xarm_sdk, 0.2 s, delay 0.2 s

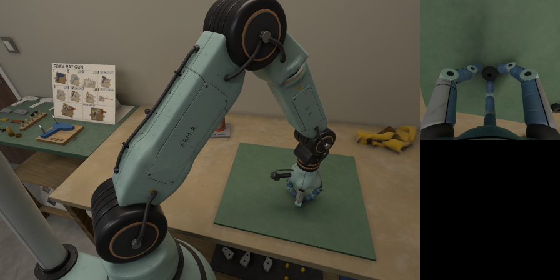R 319 -331 25, 0 -1 -100, 98 -18 1, 33, tips 0 -24 147, 21 12 147, -21 12 146. Base. Camera -204 -253 664, 73 29 -62, 30 -95 -9
arm.set_servo_cartesian([319.4, -330.8, 25.5, 179.7, 0.3, 79.6])
arm.set_gripper_position(195)
arm.move_thumb(0.0, -24.0, 146.6)
arm.move_index(21.0, 12.1, 146.6)
arm.move_middle(-21.5, 12.3, 146.4)
base.move(0.0, 0.0, 0.0)

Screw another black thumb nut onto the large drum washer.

arm.set_servo_cartesian([319.4, -330.8, 25.7, 179.7, 0.3, 79.6])
arm.set_gripper_position(54)
arm.move_thumb(0.0, -15.0, 146.7)
arm.move_index(14.3, 7.7, 146.7)
arm.move_middle(-14.7, 7.9, 146.5)
base.move(0.1, 0.1, 0.0)
